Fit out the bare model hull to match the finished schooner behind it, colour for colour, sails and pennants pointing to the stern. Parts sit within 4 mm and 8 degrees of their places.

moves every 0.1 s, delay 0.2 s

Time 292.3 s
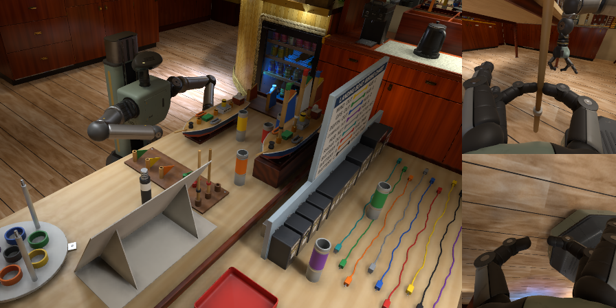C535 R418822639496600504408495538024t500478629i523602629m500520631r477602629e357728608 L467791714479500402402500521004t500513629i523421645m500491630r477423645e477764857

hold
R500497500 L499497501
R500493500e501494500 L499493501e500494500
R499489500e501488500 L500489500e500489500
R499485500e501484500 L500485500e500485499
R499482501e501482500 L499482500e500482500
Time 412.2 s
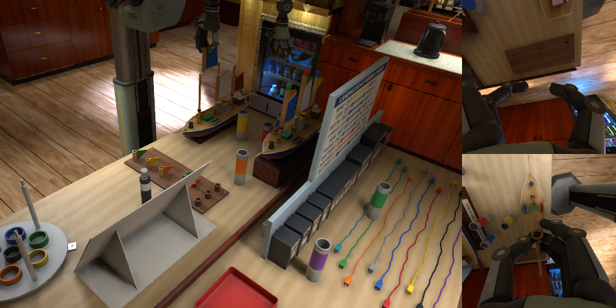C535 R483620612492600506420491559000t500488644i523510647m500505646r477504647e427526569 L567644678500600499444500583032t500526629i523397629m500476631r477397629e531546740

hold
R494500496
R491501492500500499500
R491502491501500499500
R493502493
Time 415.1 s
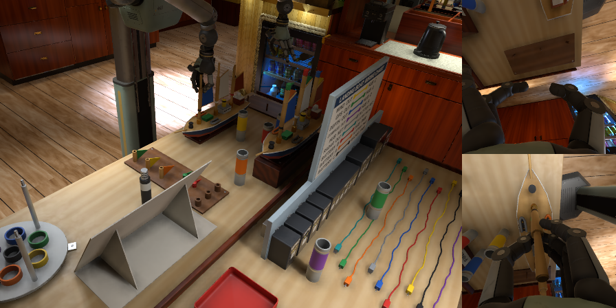C535 R480664609492600505420491560000t500488644i523510647m500505646r477504647e440551563 L567644678500600499444500583032t500526629i523397629m500476631r477397629e531546740

hold
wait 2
R500499500
hold
R499499500
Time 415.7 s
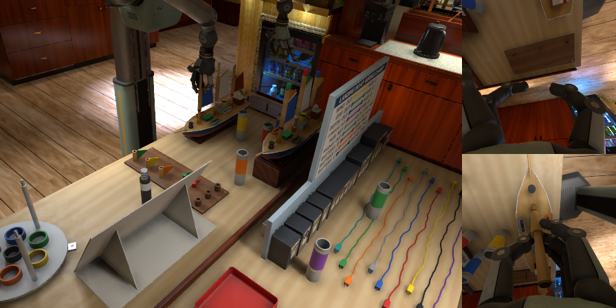C535 R480665609492600505420491560000t500488644i523510647m500505646r477504647e440551563 L567644678500600499444500583032t500526629i523397629m500476631r477397629e531546740

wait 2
Rt500504499i500496499m500498499r500498500
Rt500499500i500499500m500499500r500499500
Ri500501500m500501500r500501500
hold
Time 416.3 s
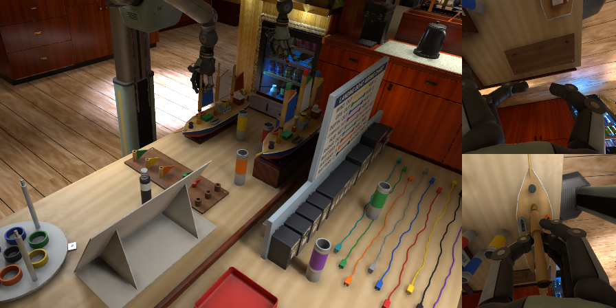C535 R480665609492600505420491560000t500488644i523510647m500505646r477505647e440551563 L567644678500600499444500583032t500526629i523397629m500476631r477397629e531546740

Rt500500499i500501500m500502500r500502500
Rt500499500i500501500r500502500
Rt500495500i500505500m500505500r500505500
Rt500490500i500509499m500511500r500512499
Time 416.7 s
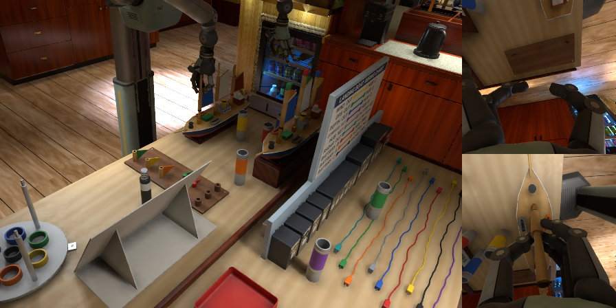C535 R480665609492600505420491560002t500487645i523511647m500506646r477506647e440551563 L567644678500600499444500583032t500526629i523397629m500476631r477397629e531546740

Rt500488500i500511499m500514500r500515499
Rt500488500i500510500m500514501r500515500
Rt500493500
Rt500497500
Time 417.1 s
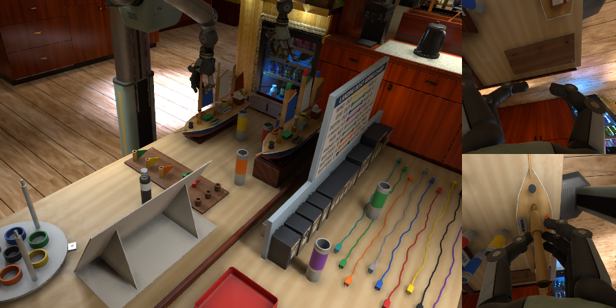C535 R480665609492600505420491560018t500479645i523518646m500515646r477515646e440551563 L567644678500600499444500583032t500526629i523397629m500476631r477397629e531546740

Rm500503500
hold
R499495500
R499488500e499491503
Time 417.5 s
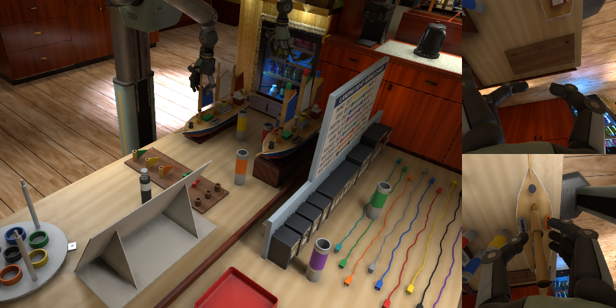C535 R480665609492600505420491560034t500473645i523525647m500524647r477524647e440551563 L567644678500600499444500583032t500526629i523397629m500476631r477397629e531546740

R499482500
R498478501
R498477501
R498479500
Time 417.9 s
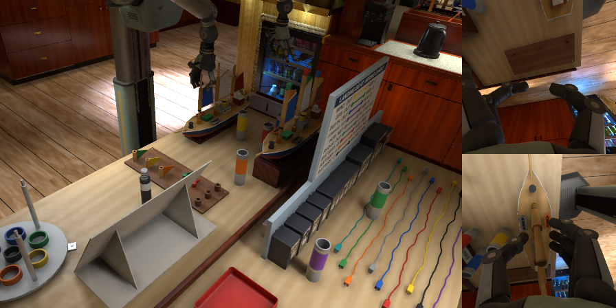C535 R481659609493600505420491560034t500473645i523525647m500525647r477525647e439548564 L567644678500600499444500583032t500526629i523397629m500476631r477397629e531546740

R499484500
hold
hold
hold
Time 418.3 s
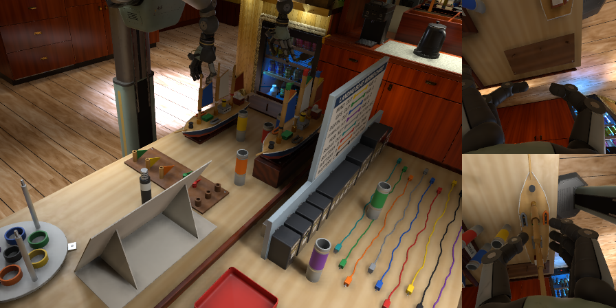C535 R480651609493600505420491560034t500473645i523525647m500525647r477525647e436543564 L567644678500600499444500583032t500526629i523397629m500476631r477397629e531546740

hold
hold
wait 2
R491507490t500503500i500497500m500497500r500497500
R484514479499500499500t500502500i500498500m500499500r500499500
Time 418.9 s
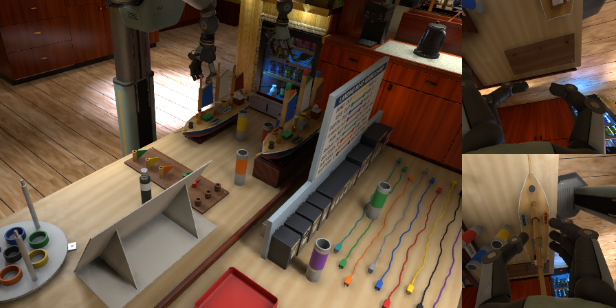C535 R480651609492600505420491560034t500473645i523525647m500525647r477525647e436543564 L567644678500600499444500583032t500526629i523397629m500476631r477397629e531546740

R478519470t500506498i500496499m500497499r500497499
R475521465t500502500i500499500m500498500r500499500e472521477
R473523464500500499500t500503500i500498500r500498500e466531474
R473524464499500498500t500499501i500501500m500500501r500500501e463531476
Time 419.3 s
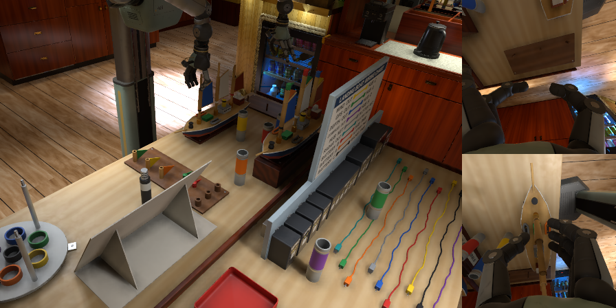C535 R474658599493600504420492560029t500476644i523522646m500523646r477523646e430546558 L567644679500600499444500583032t500526629i523397629m500476631r477397629e531546740

R473524464t500501500i500499500m500499500r500499500e462529480
R473524464499500499500t500499500i500501500m500499500r500501500e462528484
R474524464499500499500m500499500r500500499e461529487
R474523464r500501500e463526491
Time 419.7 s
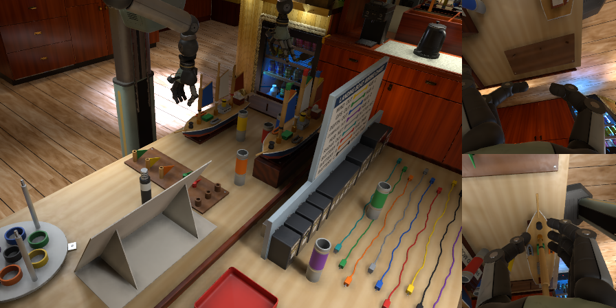C535 R463669583495600504420494560027t500477645i523522647m500522647r477522647e413559548 L566644678500600499444500583032t500526629i523397629m500476631r477397629e531546740

R474523464499500499500r500500501e464520494
R474524464498500498500r500500501e465522497
R474524464m500501500
R474523464499500499500
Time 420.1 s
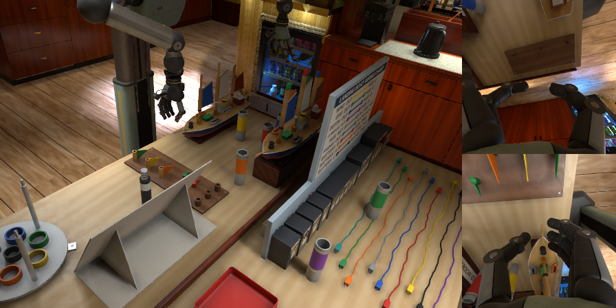C535 R452680566497600503420496560027t500476645i523522647m500521647r477523647e396570543 L566644678500600499444500583032t500526629i523397629m500476631r477397629e531546740

R475523464r500500499e473515502 Le501502497
R475524465499500499500
R475525466499500498500
R478524470
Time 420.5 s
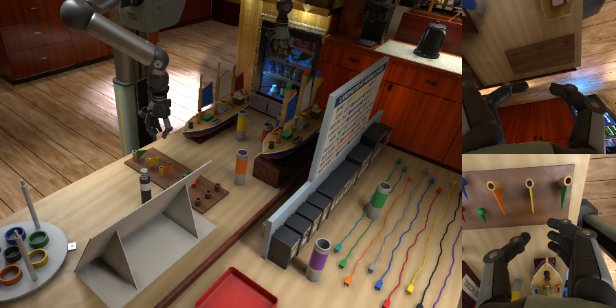C535 R441690550498600502420497560028t500476645i523522647m500522647r477522647e382577543 L566644678500600500444500583032t500526629i523397629m500476631r477397629e531546740

R484524479499500499500
R490521487
R496512495e503507500
Re502504500
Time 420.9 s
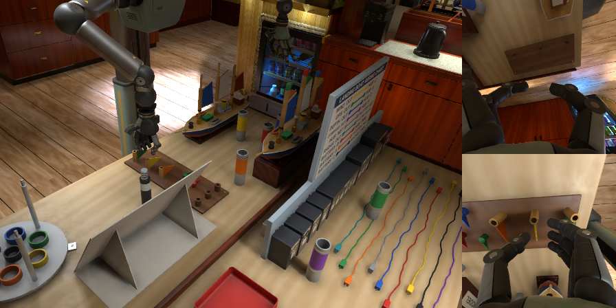C535 R433702538500600501420499560028t500476645i523522647m500522647r477522646e376581544 L566644678500600500444500583032t500526629i523397629m500476631r477397629e531546740

hold
hold
hold
hold
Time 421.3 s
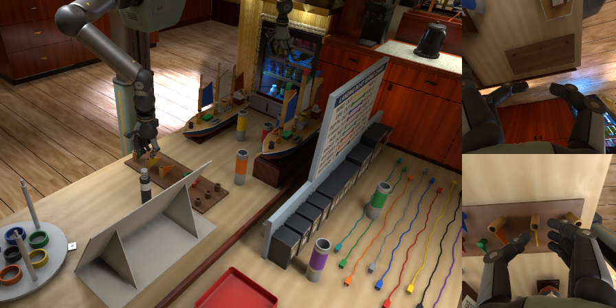C535 R433704537500600501420500560028t500476645i523522647m500522647r477522646e376583544 L566644678500600500444500583032t500526629i523397629m500476631r477397629e531546740

R500499502
R501499502
hold
hold
hold
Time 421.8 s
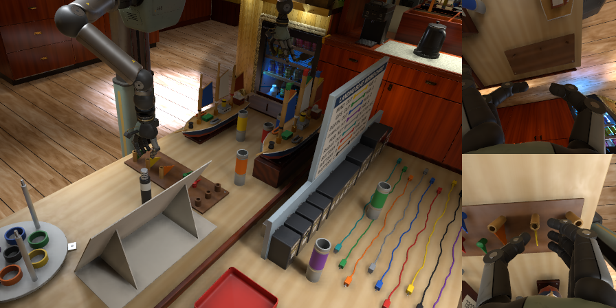C535 R433704537500600501420500560028t500476645i523522647m500522647r477522646e376583544 L566644678500600500444500583032t500526629i523397629m500476631r477397629e531546740

R502510501499499500500
R505522500
R504524501
R501520501
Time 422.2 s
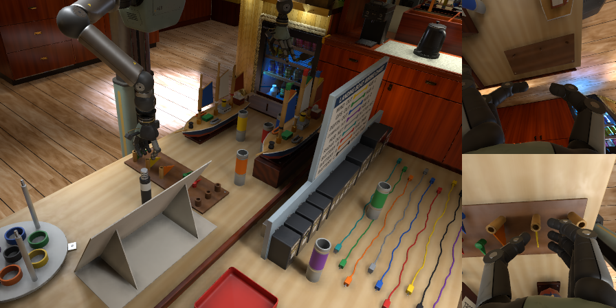C535 R434705537500600500420500560028t500476645i523522647m500522647r477522646e378584544 L566644678500600500444500583032t500526629i523397629m500476631r477397629e531546740

R499511501
hold
hold
hold
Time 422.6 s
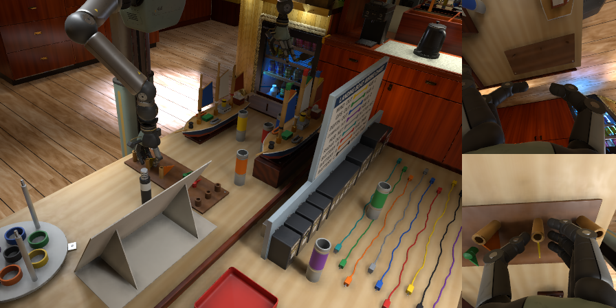C535 R435714537500600500419500559028t500476645i523522647m500522647r477522646e383588544 L567644678500600500444500583032t500526629i523397629m500476631r477397629e531546740

Rt500501500i500498500m500498500r500499500
Rt500504500i500495500m500495500r500496500
Rm500495500
Rt500504500i500495500m500495500r500496500
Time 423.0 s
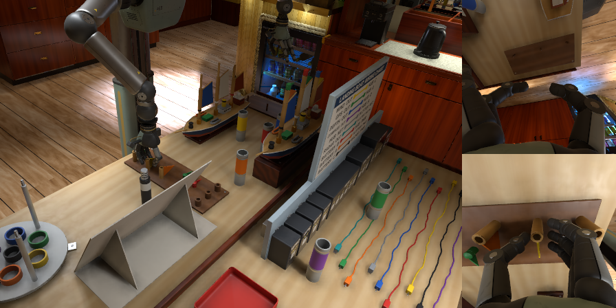C535 R435714537500600500420500559027t500476645i523522647m500522647r477522646e383588544 L566644678500600500444500583032t500526629i523397629m500476631r477397629e531546740

Rt500504500i500495500m500495500r500496500
Rt500504500i500495500m500495500r500496500
Rt500504500i500495500m500495500r500496500
Rt500504500i500495500m500495500r500496500
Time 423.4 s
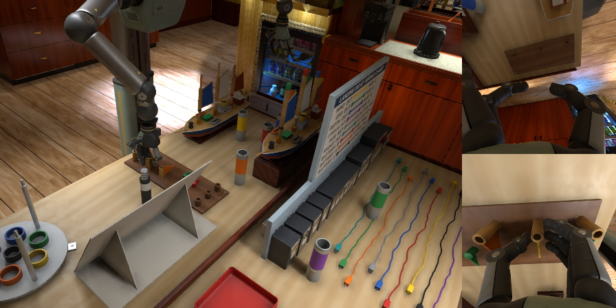C535 R435714537500600500420500559018t500480644i523516647m500516647r477518646e383588544 L566644678500600500444500583032t500526629i523397629m500476631r477397629e531546740

Rt500504500i500495500m500495500r500496500
Rt500504501i500499500m500494500r500496501
Rt500504501m500494500r500496501
Rt500504500i500501499m500495500r500495500
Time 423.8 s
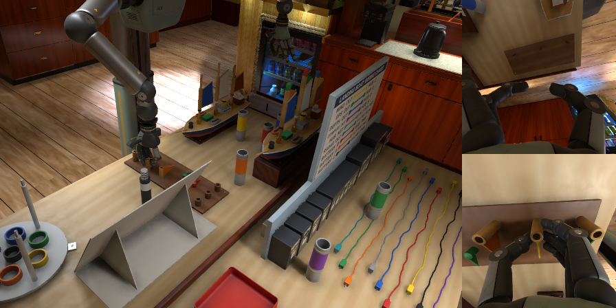C535 R435714537500600500420500559007t500485644i523512647m500510647r477513646e383588544 L566644678500600500444500583032t500526629i523397629m500476631r477397629e531546740

Rt500505500r500494500
Rt500502499i500498499r500498499
Rt500504498i500495499m500497498r500499499
Rt500507496i500494498m500495497r500498498
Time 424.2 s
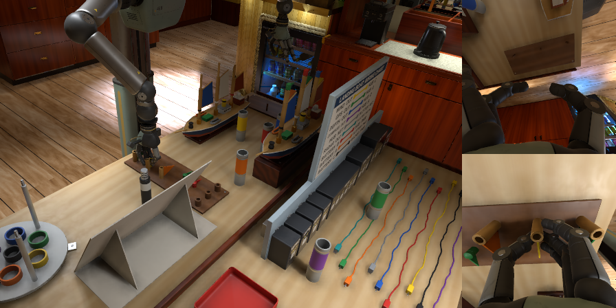C535 R435714537500600500420500559001t500488645i523513647m500506647r477508647e383588544 L566644678500600500444500583032t500526629i523397629m500476631r477397629e531546740

Rt500508496i500494498m500494497r500497498
hold
R500497501
R500489501
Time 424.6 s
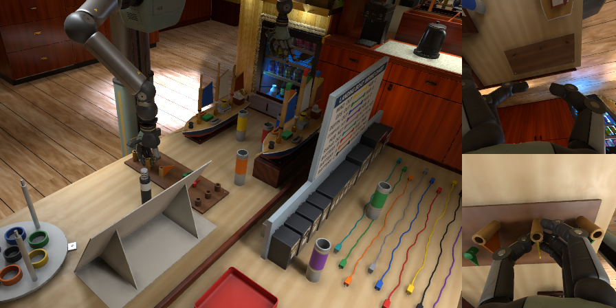C535 R435714537500600500420500559000t500489644i523511646m500506647r477507646e383588544 L566644678500600500444500583032t500526629i523397629m500476631r477397629e531546740

R500480501
R500476501
R500476501
R499485502
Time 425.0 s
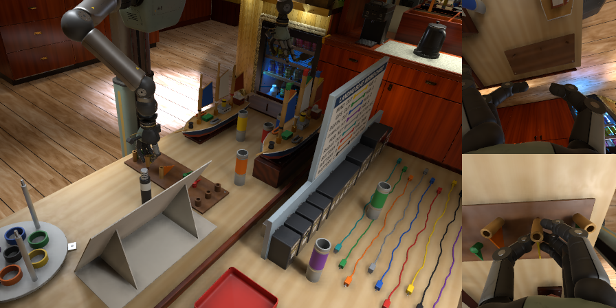C535 R435709537500600500420500559000t500489644i523511646m500506647r477506645e380586544 L566644678500600500444500583032t500526629i523397629m500476631r477397629e531546740

R499494501
R500499501
hold
hold
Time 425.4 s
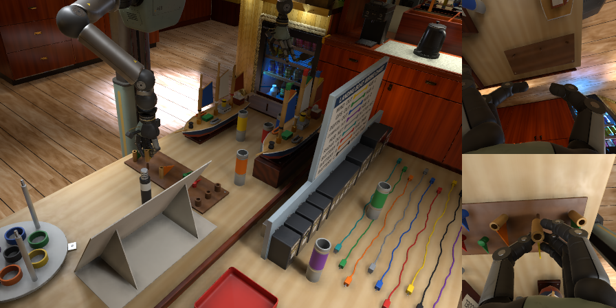C535 R435704537500600500420500559000t500490644i523511646m500506647r477507645e377584544 L566644678500600500444500583032t500526629i523397629m500476631r477397629e531546740

hold
hold
R498499502
hold
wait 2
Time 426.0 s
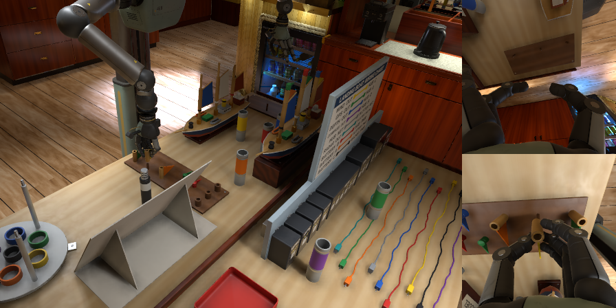C535 R435704537500600500420500559000t500490644i523511646m500506647r477507645e377584544 L566644678500600500444500583032t500526629i523397629m500476631r477397629e531546740

R512492507
R524485514
R533480520
R538477524
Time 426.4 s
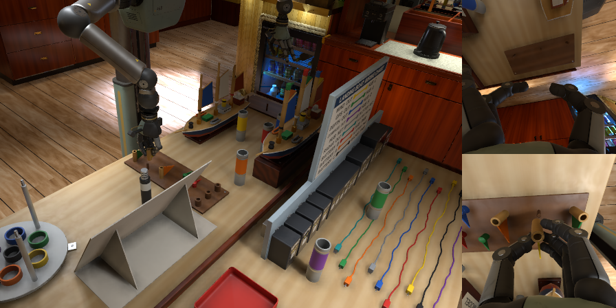C535 R438702539500600500419500559000t500490644i523511646m500506647r477507645e378584544 L566644678500600500444500583032t500526629i523397629m500476631r477397629e531546740

R541475525500501501500
R541475525e542493500
R541475524500500501500m500493497e542490501
R541476524
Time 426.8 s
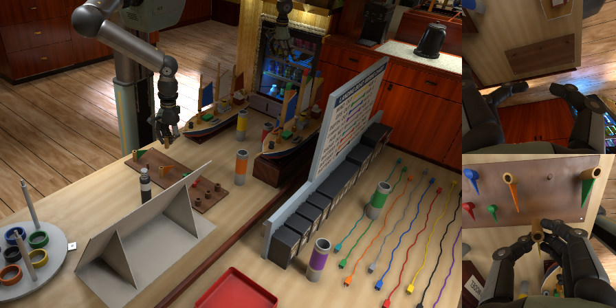C535 R455692549499600500420500560000t500490644i523511646m500506647r477507645e390582543 L567644678500600500444500583032t500526629i523397629m500476631r477397629e531546740

R540476524
R541474524500501501500
R540476525
R541476525e545482514
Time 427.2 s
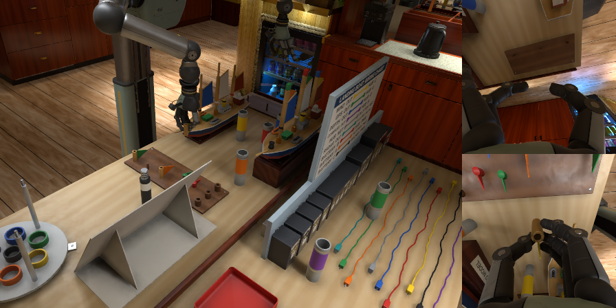C535 R473682559499600500420499560000t500489644i523511646m500506647r477507645e406578544 L567644678500600499444500583032t500526629i523397629m500476631r477397629e531547740

R540475526e544477517
R539474528e544475521
R534475531e541480523
R532473533500501500500e537475525
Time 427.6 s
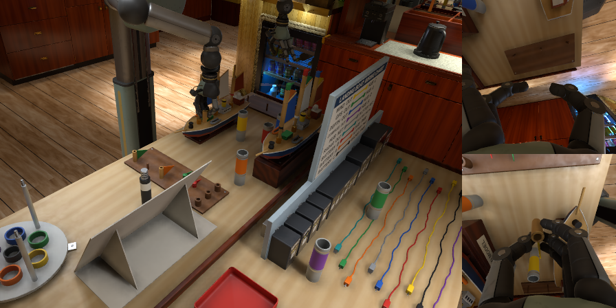C535 R488672569498600500420498560000t500489644i523511646m500506647r477507645e425571550 L567644678500600500444500583032t500526629i523397629m500476631r477397629e531546740

R527474536e534479526
R523474538500500501500e530484525
R519474542e529481528
R516475543e525480528
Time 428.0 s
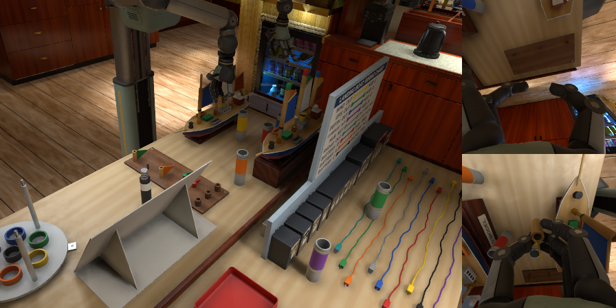C535 R504660586497600500421498561000t500489644i523511646m500506647r477507645e440561560 L567644678500600500444500583032t500526629i523397629m500476631r477397629e531546740

R512475546e522479529
R509475546501501500500e519478529
R507475546
R507476546500500501500e518483532
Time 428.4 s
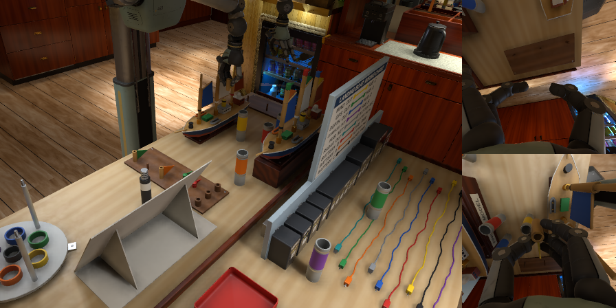C535 R511649605496600500421497561000t500489644i523511646m500506647r477507645e450552572 L567644678500600499444500583032t500526629i523397629m500476631r477397629e531546740

R507476546500500501500e517480536
R507476547e515484535
R507476547e514488534
R507477547501501501500e512484539
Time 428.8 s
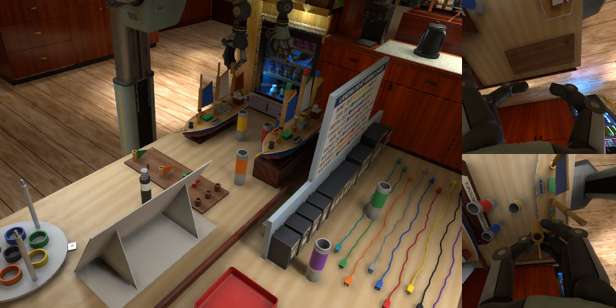C535 R514639626495600500421496562000t500489644i523511646m500506647r477507645e457542586 L567644678500600499444500583032t500526629i523397629m500476631r477397629e531546740

R507480547e512486542
R507487547
R507501544
R506516538
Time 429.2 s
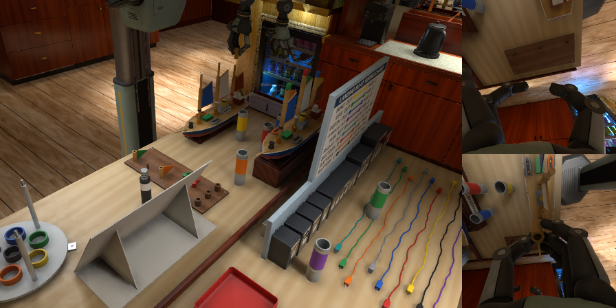C535 R518630647494600500422495562000t500489644i523511646m500506647r477507645e462536602 L567644679500600499444500583032t500526629i523397629m500476631r477397629e531546740

R503525524
R500525510
R498515501
hold
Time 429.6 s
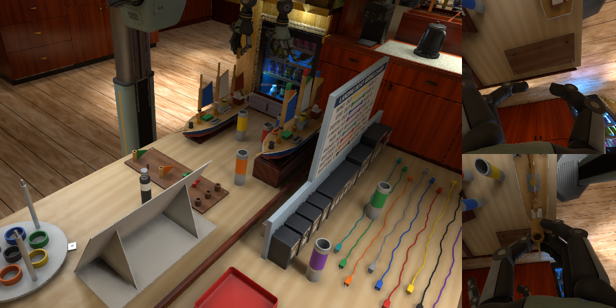C535 R520637661493600500422495562000t500489644i523511646m500506647r477507645e468541615 L567644679499600499444500583032t500526629i523397629m500476631r477397629e531546740

R497499499500500500500
R498499501
hold
R498500499
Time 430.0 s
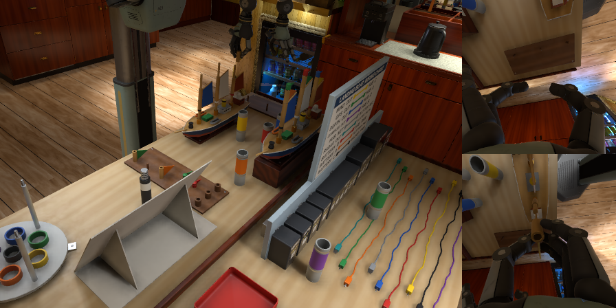C535 R520640661494600501422494562000t500489644i523511646m500506647r477507645e469543615 L567644678500600499444500583032t500526629i523397629m500476631r477397629e531546740

R495501495
R492502491500500501500
R492503492500500502500
R494503494
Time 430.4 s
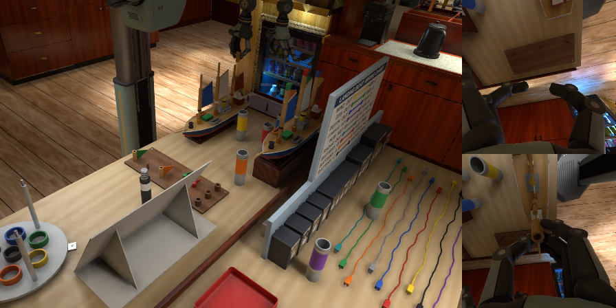C535 R519641660493600501422494562000t500489644i523511646m500506647r477507645e469543614 L567644679499600499444500583032t500526629i523397629m500476631r477397629e531546740

R496503496
R497503498
R498504499
R498504499
